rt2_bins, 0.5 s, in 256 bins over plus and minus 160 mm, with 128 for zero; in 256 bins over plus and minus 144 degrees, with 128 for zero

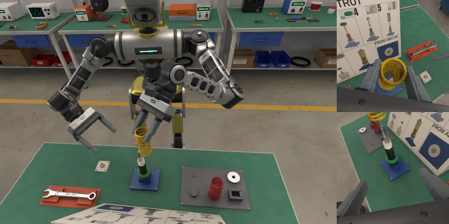R 451 -159 186, 37 71 -60, 89 -46 0, 95. L 525 2 293, 55 -50 -67, -68 -74 -1, 42. Base. Camera 917 106 740, -74 -3 -67, 0 100 -5

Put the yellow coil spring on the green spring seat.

0 128 128 128 128 128 128 35 122 110 90 128 128 126 180 128 128 128
